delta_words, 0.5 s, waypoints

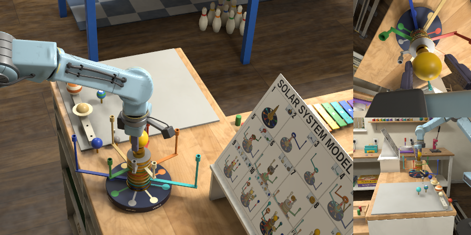R -61 1046 1089, 0 100 0, 24 0 97, 61. Base. Camera 1236, 3 66 75, 100 -4 0

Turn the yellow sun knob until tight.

R left 1 away 1 cw 2 close 15
